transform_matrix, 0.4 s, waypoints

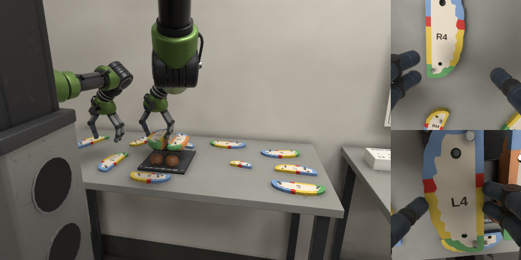R 577 1 103, 0 -2 -100, -1 -100 2, 55, tips 0 -37 145, 12 35 146, -12 35 147. L 524 179 97, 0 0 -100, 7 100 0, 72, tips 0 45 145, 12 -44 146, -12 -44 147. Base. Camera -372 -348 452, 93 20 -32, 21 -98 0
right matrix: 1.000 -0.008 0.004 0.577 -0.008 -1.000 -0.022 0.001 0.004 0.022 -1.000 0.103; gripper: 0.055; thumb: 0.000 -0.037 0.145; index: 0.012 0.035 0.146; middle: -0.012 0.035 0.147
left matrix: -0.997 0.073 0.002 0.524 0.073 0.997 0.001 0.179 -0.002 0.001 -1.000 0.097; gripper: 0.072; thumb: 0.000 0.045 0.145; index: 0.012 -0.044 0.146; middle: -0.012 -0.044 0.147
base: 0.000 0.000 0.000

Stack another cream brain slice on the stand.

right matrix: 1.000 -0.008 0.008 0.577 -0.008 -1.000 -0.022 0.000 0.009 0.022 -1.000 0.102; gripper: 0.067; thumb: 0.000 -0.042 0.145; index: 0.012 0.041 0.147; middle: -0.012 0.041 0.147
